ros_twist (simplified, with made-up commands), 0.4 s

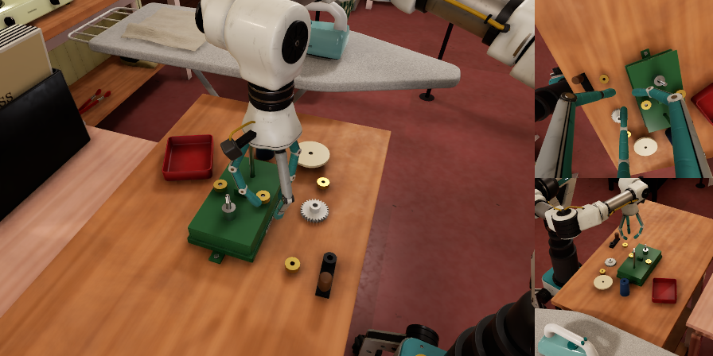R 468 42 123, -1 0 -100, 72 -69 -1, 37, tips 0 -25 200, 21 13 200, -21 12 200. Camera 286 424 598, 32 -64 -70, -90 -44 -1

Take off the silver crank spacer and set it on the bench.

twist: {linear: {x: 0.158, y: 0.010, z: -0.023}, angular: {x: 0.00, y: 0.00, z: -0.69}}
gripper: {position: 0.036}
thumb: {thumb_x: 0.000, thumb_y: 0.000, thumb_z: 0.000}
index: {index_x: 0.000, index_y: 0.000, index_z: 0.000}
middle: {middle_x: 0.000, middle_y: 0.000, middle_z: 0.000}
